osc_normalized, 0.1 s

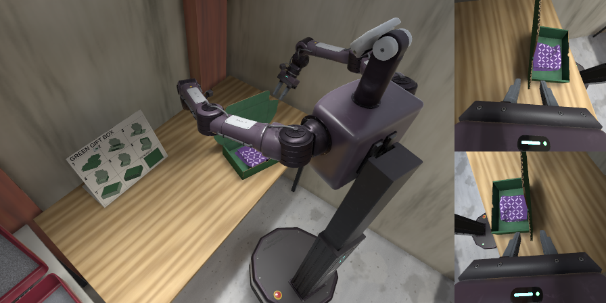R 609 -203 1056, -3 55 -84, 100 0 -4, 40. L 614 190 1056, -4 -55 -84, -100 1 4, 40. Base. Camera -292 684 2073, 54 -34 -77, -52 -85 1

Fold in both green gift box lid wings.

[-0.001, 0.021, -0.037, -0.005, -0.003, 0.000, 0.63, -0.004, -0.024, -0.036, 0.005, -0.002, 0.000, 0.63, 0.000, 0.000, 0.000]
